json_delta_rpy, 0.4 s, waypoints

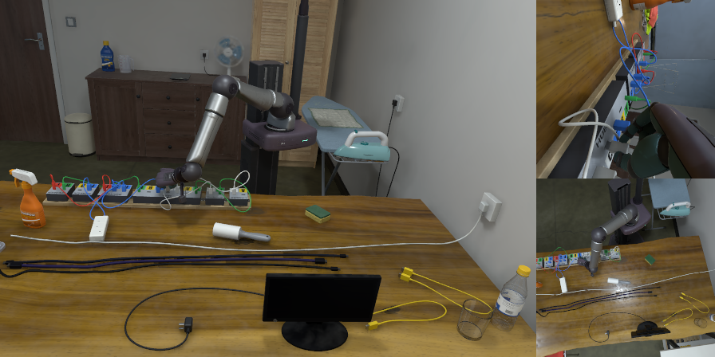R 60 -534 834, -68 31 -66, -44 -90 3, 4, tips 15 33 125, 16 60 125, 7 45 63, -10 43 56, -22 42 51. Base. Camera 1583 -970 1647, -77 47 -43, 49 87 7

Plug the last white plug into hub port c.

{"arm": {"position": {"x": 0.1, "y": 0.6, "z": -3.6}, "rotation": {"roll": 0.1, "pitch": -0.1, "yaw": 0.0}, "grip": 0.00, "thumb": {"thumb_x": 2.0, "thumb_y": 15.2, "thumb_z": -5.1}, "index": {"index_x": 2.1, "index_y": -15.0, "index_z": -5.0}, "middle": {"middle_x": -0.1, "middle_y": -0.2, "middle_z": 0.3}, "ring": {"ring_x": 0.2, "ring_y": -0.4, "ring_z": 0.2}, "little": {"little_x": 0.4, "little_y": 0.0, "little_z": 0.0}}, "base": {"forward": 0.7, "left": 0.1, "turn_left": 0.0}}
